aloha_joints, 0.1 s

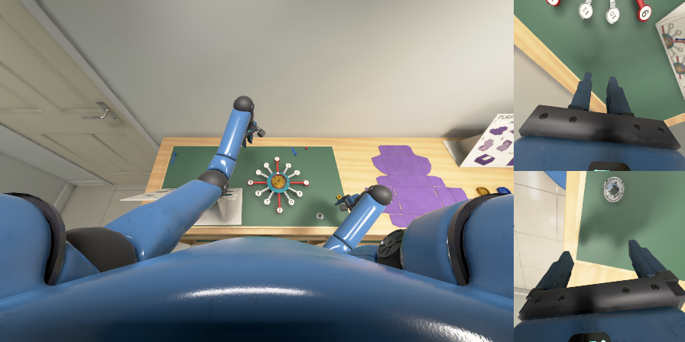R joints 44 -7 110 3 -108 24, 296 -412 76, -4 10 -99, 92 39 0, 94. L joints -17 37 69 0 -106 59, 619 48 191, 0 1 -100, -66 75 0, 28. Torso joints 784. Base. Head 0 62. Camera 95 -4 871, 47 0 -88, 0 -100 0
[-0.299, 0.647, 1.209, -0.004, -1.856, 1.023, 0.30, 0.764, -0.121, 1.919, 0.045, -1.891, 0.422, 1.00, 0.784, 0.000, 0.000, 0.000, 0.000, 1.079]

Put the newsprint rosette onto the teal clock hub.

[-0.282, 0.640, 1.220, 0.006, -1.857, 1.008, 0.30, 0.741, -0.135, 1.944, 0.039, -1.895, 0.443, 1.00, 0.784, 0.002, 0.031, -0.002, 0.000, 1.078]
